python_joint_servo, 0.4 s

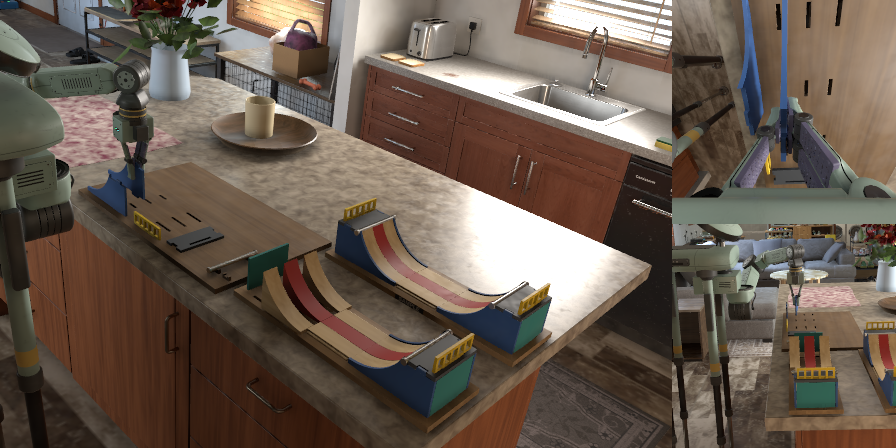R joints -87 113 51 128 48 102 -141, 494 57 112, 0 0 -100, 100 -6 0, 5. Torso joints 610. Base. Camera -341 -1360 837, 67 58 -46, 69 -71 10
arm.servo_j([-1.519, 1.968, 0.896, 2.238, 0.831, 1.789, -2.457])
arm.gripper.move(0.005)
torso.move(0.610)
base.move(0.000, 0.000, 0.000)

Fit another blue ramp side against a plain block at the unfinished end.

arm.servo_j([-1.336, 1.985, 0.909, 2.211, 0.833, 1.788, -2.319])
arm.gripper.move(0.000)
torso.move(0.609)
